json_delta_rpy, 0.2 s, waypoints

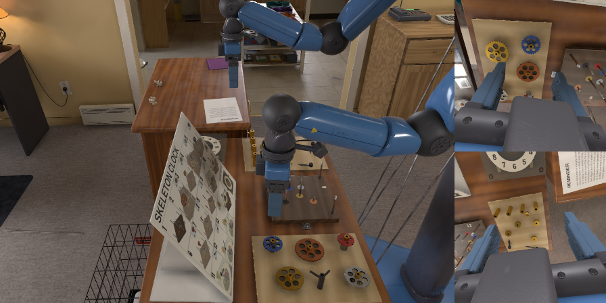R 614 -253 275, 0 0 -100, 0 -100 0, 94. L 536 240 191, 0 0 -100, -14 -99 0, 69. Base. Camera 644 834 752, 0 -81 -58, -100 2 -2

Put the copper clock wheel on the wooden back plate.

{"right": {"position": {"x": 0.5, "y": -0.4, "z": -0.4}}, "left": {"position": {"x": -39.9, "y": 1.0, "z": -42.3}, "rotation": {"roll": 0.0, "pitch": 0.0, "yaw": -6.0}, "grip": 0.47}}
